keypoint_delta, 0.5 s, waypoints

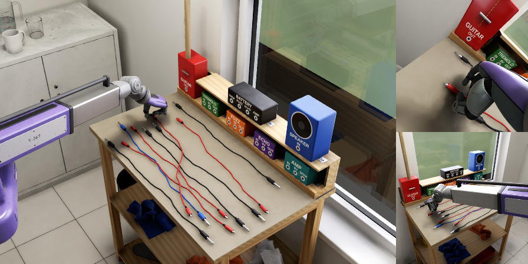R -174 1196 1674, -2 100 3, 83 0 55, 5, tips 18 31 104, 18 65 105, 6 36 87, -9 31 79, -18 32 70. Base. Camera 2053, 0 61 80, 100 0 0

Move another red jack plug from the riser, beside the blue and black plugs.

R497523505497500497504500502t499501500i500500500m500500500r500500499l500500501 B500500500
